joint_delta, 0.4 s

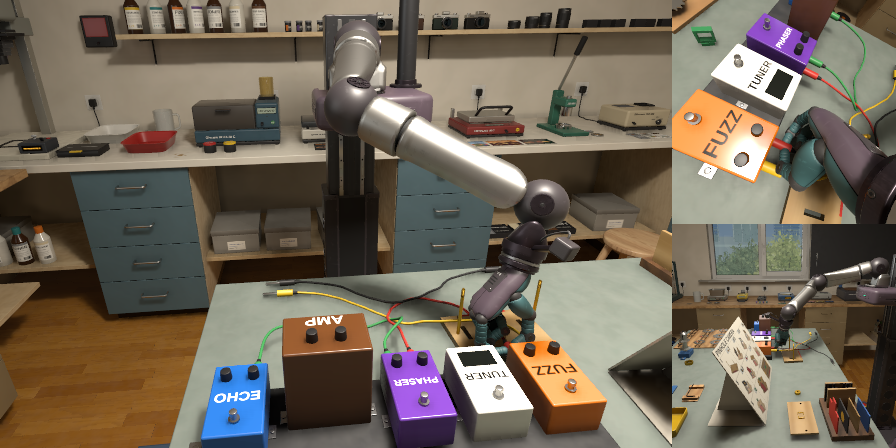R joints 10 106 75 60 63 -79 -24, 632 160 35, 27 31 -91, 0 -95 -32, 0, tips 16 36 105, 18 57 108, 7 45 63, -10 43 56, -22 42 51. Torso joints 905. Base. Camera 1134 -158 499, -91 8 -41, 10 100 -1

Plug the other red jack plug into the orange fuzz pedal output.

R508498496516495500507499t506522485i506477482m500500500r500500500l500500500 B501500500
